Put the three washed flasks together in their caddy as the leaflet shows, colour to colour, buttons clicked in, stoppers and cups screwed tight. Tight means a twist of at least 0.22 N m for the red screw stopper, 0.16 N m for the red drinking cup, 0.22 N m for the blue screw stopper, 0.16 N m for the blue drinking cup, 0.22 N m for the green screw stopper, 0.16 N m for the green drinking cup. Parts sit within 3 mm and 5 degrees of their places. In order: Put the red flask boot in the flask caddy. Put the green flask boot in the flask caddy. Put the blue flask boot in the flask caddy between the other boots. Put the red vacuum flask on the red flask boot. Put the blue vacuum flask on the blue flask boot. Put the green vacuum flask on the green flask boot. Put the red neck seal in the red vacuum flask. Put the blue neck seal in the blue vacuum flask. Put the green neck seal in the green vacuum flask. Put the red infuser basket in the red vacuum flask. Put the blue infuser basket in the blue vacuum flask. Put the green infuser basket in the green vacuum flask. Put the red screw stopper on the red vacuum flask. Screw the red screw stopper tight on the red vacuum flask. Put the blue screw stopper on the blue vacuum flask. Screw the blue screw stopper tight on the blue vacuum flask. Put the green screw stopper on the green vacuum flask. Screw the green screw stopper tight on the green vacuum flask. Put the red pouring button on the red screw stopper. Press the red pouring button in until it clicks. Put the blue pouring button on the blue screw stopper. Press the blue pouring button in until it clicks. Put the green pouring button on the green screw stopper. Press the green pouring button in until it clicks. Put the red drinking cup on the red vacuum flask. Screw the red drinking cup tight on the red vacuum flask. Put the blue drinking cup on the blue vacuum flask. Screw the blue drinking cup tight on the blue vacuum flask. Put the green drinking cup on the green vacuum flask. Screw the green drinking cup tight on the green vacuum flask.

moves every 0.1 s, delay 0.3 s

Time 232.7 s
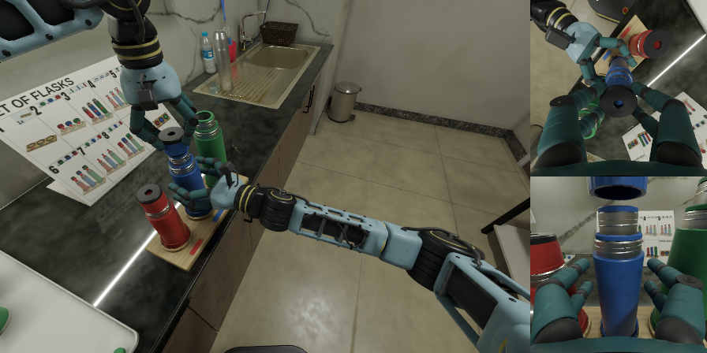C547 R457593335408500540540500592075t519454631i519545631m481546631r481454631e579595287 L456563335500600500405500467029t519523630i519477631m481475631r481524631e403524282

hold
hold
Rt500506500i500494500m500495500r500504500 L500503499500498500500
R501499500 L499507500500495500500
R501499500500499500500t500506500m500495500r500504500 L499510500500493500500
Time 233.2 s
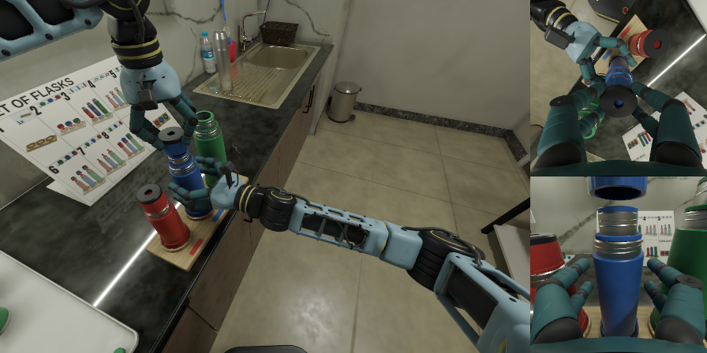C547 R457593335408500540540500592075t519454631i519545631m481546631r481454631e580595287 L456563335500600500406500467029t519523630i519477631m481475631r481524631e403524282

Rt500505500i500494500m500495500r500504500 L500510500500492500500
Rt500505500i500494500m500495500r500505500 L501509499500492500500
Rt500505500m500495500 L501509499500492500500
Rt500500501i500499500m500495500r500505500 L501508499
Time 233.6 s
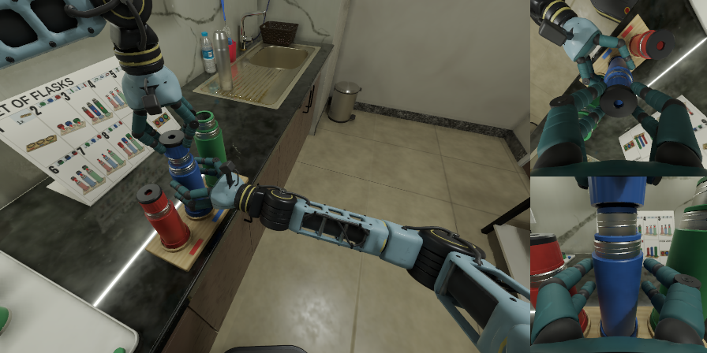C547 R457593335408500539539500592061t519461631i519539631m481540631r481459631e580595287 L456566335500600500409500459029t519523630i519477631m481475631r481524631e403525282

Rt500499500m500499500r500505500 L500507499501502500500
Rr500500499 L500504499501523500500
Rt500510498i500486498m500486498r500513498 L500502499500547500500
Rt500520497i500472494m500472494r500527494 L501501499500563500500
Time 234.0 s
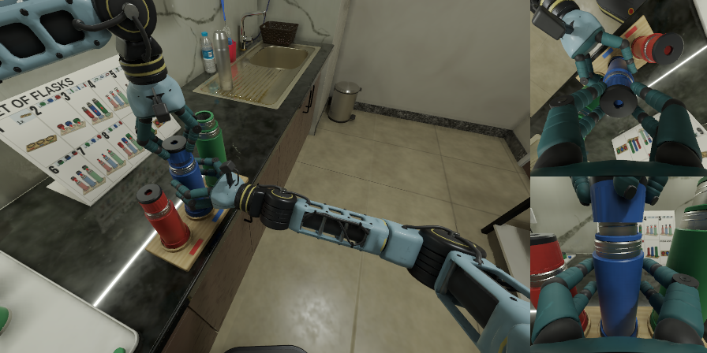C547 R457593335408500539539500592060t519461631i519538631m481537631r481462631e580595288 L455569335500600500410500457029t519523630i519477631m481475631r481524631e402526282

Rt500526494i500462488m500462488r500538489 L501501499500569500500
L501501499500570501500
Ri500463488m500463488 L501501499500570501500e501506503
L501501499500570501500
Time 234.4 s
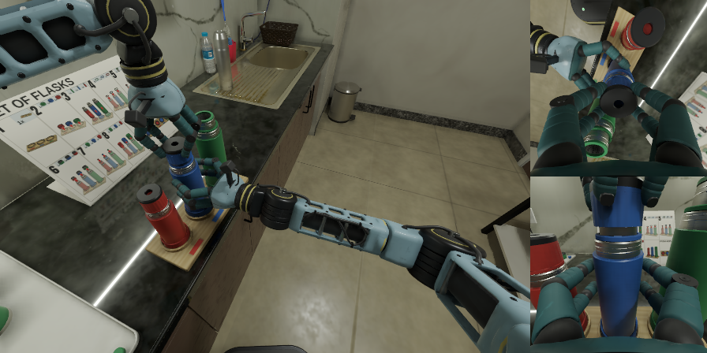C547 R457593335408500539539500592055t519465631i519536631m481535631r481465631e580595288 L455569335500600500405500530029t519523630i519477631m481475631r481524631e401529283

L501501499500570500500
L500502499500570500500
L500501499500570500500
L501502499500570500500t499489497i501520493m501522492r501478492e501505503
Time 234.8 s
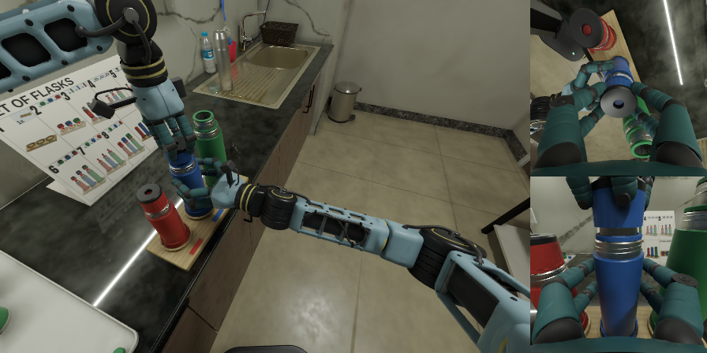C547 R457592335408500539539500592055t519465630i519536631m481535631r481465631e580595288 L455569335500600500462500592029t519523630i519477631m481475631r481524631e401531284

L501501499500570501500
L501501499500570501500
L501501499500570500500
L501501499500570500500
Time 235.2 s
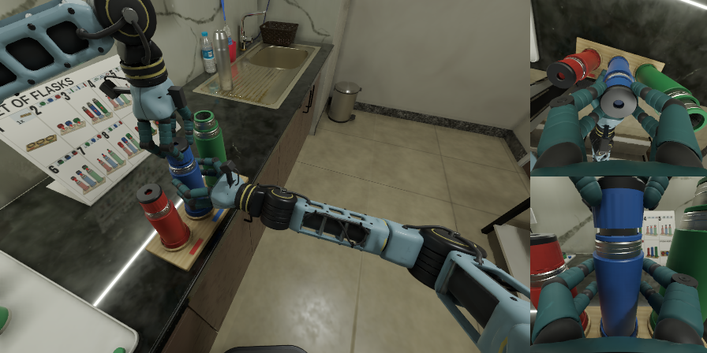C547 R457593335408500539539500592055t519465630i519536631m481535631r481465631e580595288 L455570336500600500536500593029t519523630i519477631m481475631r481524631e401533285

L500501498500570500500
L500501498500570500500e500503501
L501501498500570500500
L501501498500570500500
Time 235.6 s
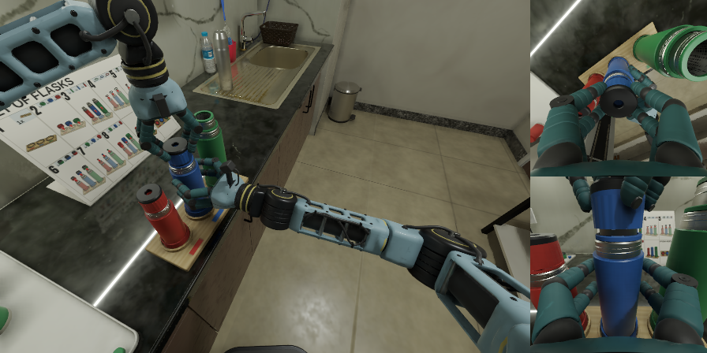C547 R457593335408500539539500592055t519465630i519535631m481535631r481465631e580595288 L455570336499600500597500523029t519523630i519477631m481475630r481524631e402535286

L501501498500570500500e500500500
L500501499500570500500
L500501499500570500500e500499500
L500501499499570500500
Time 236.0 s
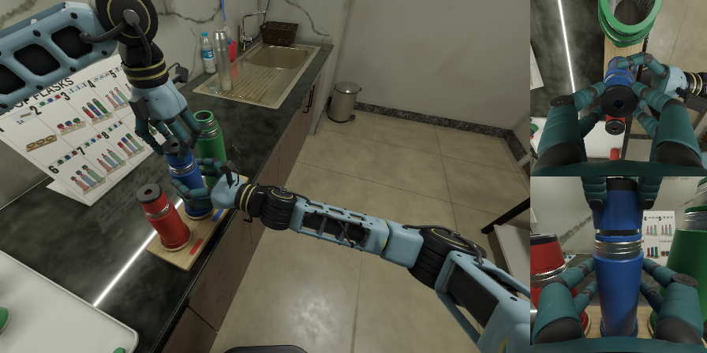C547 R457593335408500539539500592055t519465630i519535631m481535631r481465631e580595288 L456570335499600500586501449029t519523630i519477631m481475630r481524631e401536286

L500501498499570500500
L500501498500570500500
L500501499500568500500
L500501499500558500500
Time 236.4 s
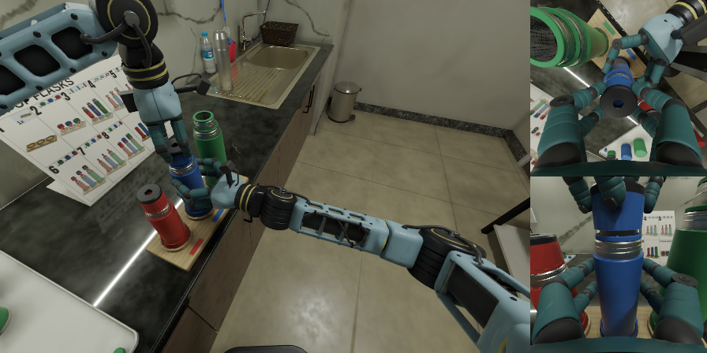C547 R457593335408500539539500592055t519465630i519535631m481535631r481465631e580595288 L456570335500600500506500400029t519523630i519477631m481475630r481524631e401537286

L500501499500544500500e501501501
L500501499500526500500
hold
hold
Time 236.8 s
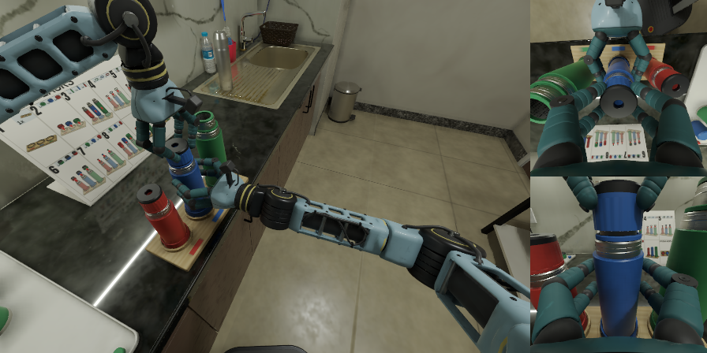C547 R457593335408500539539500592055t519465630i519535631m481535631r481465631e580595288 L456570335500600501442501418029t519523630i519477631m481475630r481524631e401539287

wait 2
L500500499t500494499i500510497m500512497r500488497
L500500499500496501500t500499500i500499500m500499500r500499500
L500499499500476501500t500502500i500498500m500498500r500502500
L501499499500454500500t500504500i500496500m500496500r500504500
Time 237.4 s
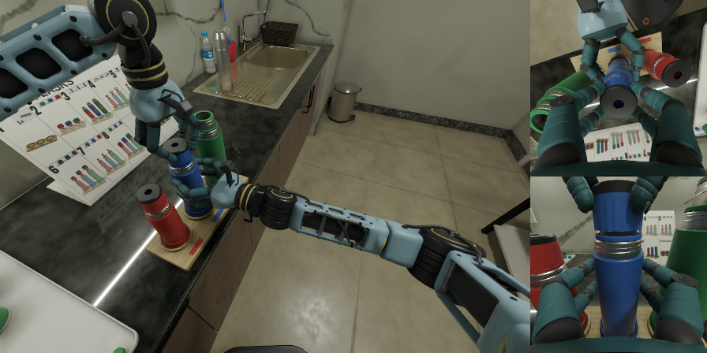C547 R457593335408500539539500592055t519465630i519535631m481535631r481465631e580595288 L455570335500600500438501422030t519523630i519477631m481475631r481525631e401538286

L501499499500438500500t499507500i500494500m500495500r500507500e500488496
L500499499500432500500t499508500i500493500m500494500r500507500
L500499498500431500500t499505500m500497500r500504500
L500499498500431500500i500497500e500492497
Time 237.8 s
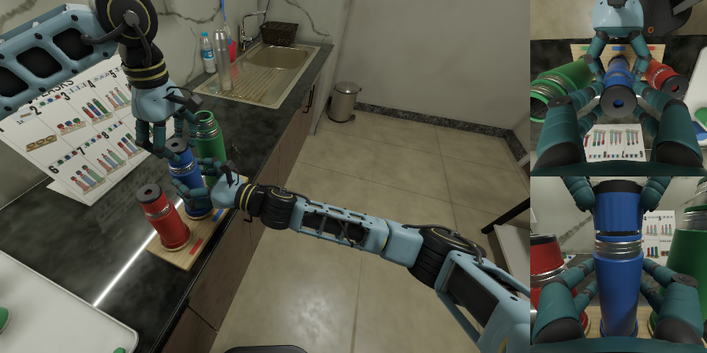C547 R457593335408500539539500592055t519465630i519535631m481535631r481465631e580594288 L456570335500600500479500402038t519527630i519473631m481471631r481528631e402537286

L501500499501432500500t500500501i500499500
L501499499501432500500
L501499499501432500500
L500499499500431500500e500493497
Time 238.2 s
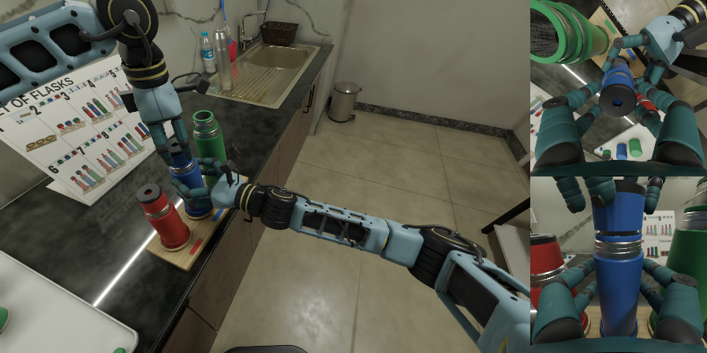C547 R457592335408500539539500592055t519465630i519535631m481535631r481465631e580594288 L455570335499600500561500420048t518532631i519468631m481468631r481532631e401533285

L500499499500431500500
L501500498500431500500
L501499498501432500500
L501499499501432500500
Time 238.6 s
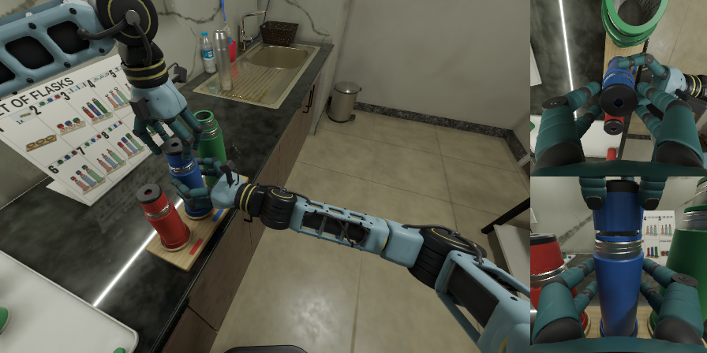C547 R457593335408500539539500592055t519465630i519535631m481535631r481465631e580595288 L455570335500600500600500494047t519532631i519468631m481468631r481532631e401531284

L501499499500432500500e502492498
L501500499500431500500
L501500499500431500500
L501499499500431500500
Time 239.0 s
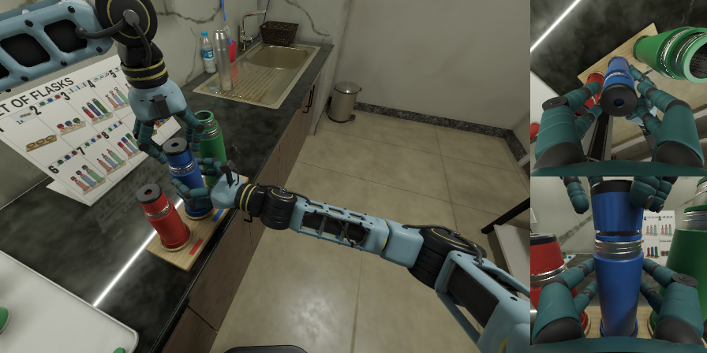C547 R457593335408500539539500592055t519465630i519535631m481535631r481465631e580595288 L456570335500600500562500579047t519532631i519468631m481468631r481532631e401529283

L500499499500432500500e503491497
L500499499500432500500
L500499499500432500500
L501499498500431500500
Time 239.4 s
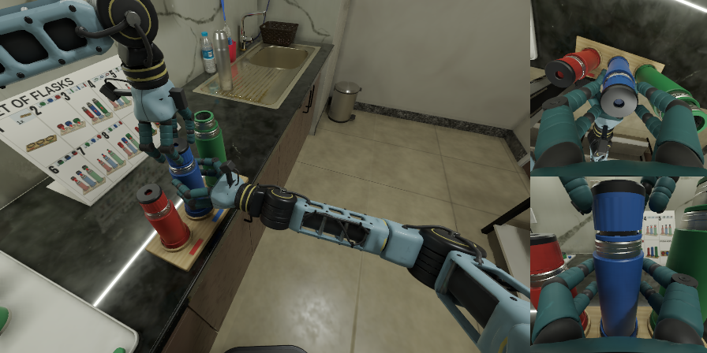C547 R457593335408500539539500592055t519465630i519535631m481535631r481465631e580595288 L456570335500600500491500600047t519532631i519468631m481468631r481532631e402526282

L501499499500431500500
L501500499500432500500e504490497
L501500499500432500500
L500499499500434500500
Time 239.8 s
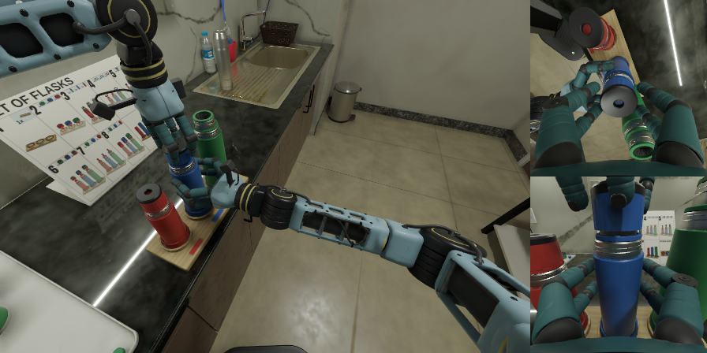C547 R457592335408500539539500592055t519465630i519535631m481535631r481465631e580594288 L455570335500600500419500558047t519532631i519468631m481468631r481532631e402523280

L500499498500443500500
L500499499500456500500
L501499499500475500500
L501499499500489500500
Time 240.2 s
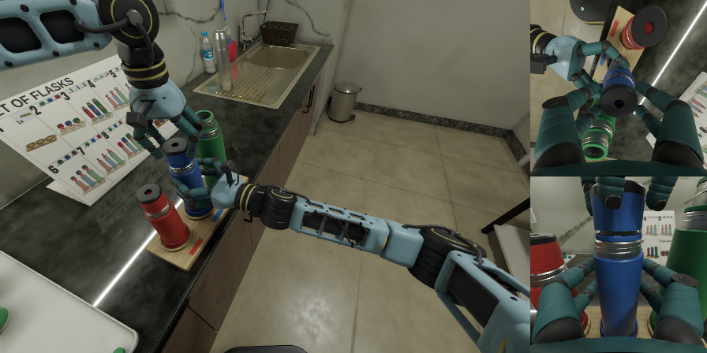C547 R457593335408500539539500592055t519465630i519535631m481535631r481465631e580595288 L455570335500600500402500481047t519532631i519468631m481468631r481532631e404519279

hold
hold
hold
Lt500495500i500505500m500505500r500495500
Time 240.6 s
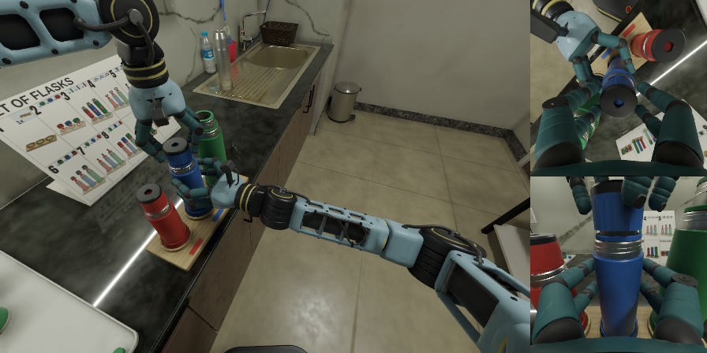C547 R457593335408500539539500592055t519465630i519535631m481535631r481465631e580594288 L455570335500600500409500459047t519532631i519468631m481468631r481532631e404519279

hold
Lt500495500r500495500
Lt500494500i500505500m500504500r500495500
Lt500494500i500505500m500504500r500495500
Lt500499500m500499500r500495500
Lt500497499m500504499r500496499
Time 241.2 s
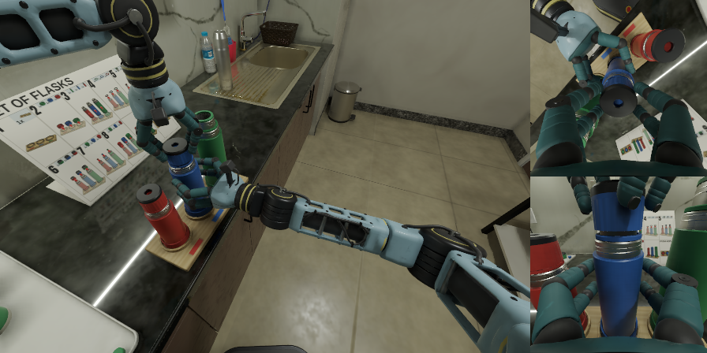C547 R457593335408500539539500592055t519465630i519536631m481535631r481465631e580594288 L455570335500600500409500459035t519525632i519473631m481473631r481527631e404519279

L501500499t500494498i500509498m500510498r500491498
L501500499500513500500t500489497i500514496m500516496r500486496
L501501499500536500500t500490497i500515496m500516496r500485496
L501501499500556500500t500492498i500512497m500512497r500488497e498507504
L501501499500566500500t499494498i500510497m500510497r500490497
L500501499500569500500t499493498i500511497m500512497r500488496
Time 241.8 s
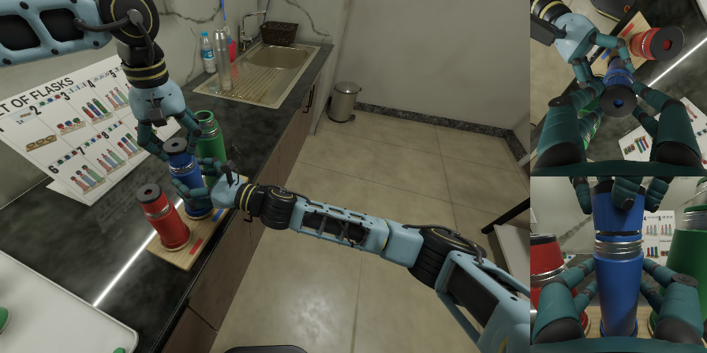C547 R457593335408500539539500592055t519465630i519535631m481535631r481465631e580595288 L455570335500600500403500475032t519523631i519475631m481474631r481525631e404519279

L500501498500569500500t499492498i500513497m500513497r500486496
L500501499500569500500t500491497i500513496m500514496
L501500499500570500500e500507504
L501500499500570500500
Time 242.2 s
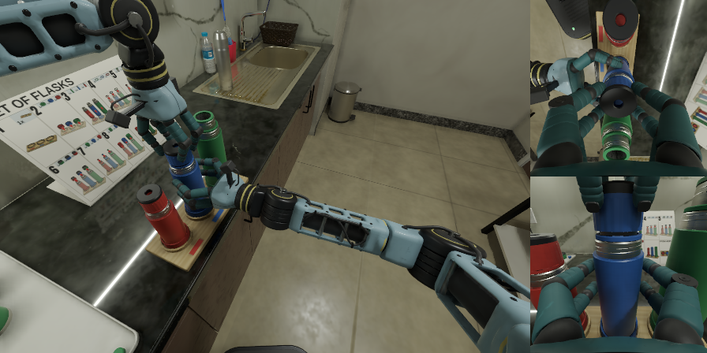C547 R457593335408500539539500592055t519465630i519535631m481535631r481465631e580595288 L455570336500600500417500555032t519524631i519475631m481474631r481525631e402523281

L501500498500569501500
L501500498500569501500
L501500499500569500500
L500501499500569500500e499507503
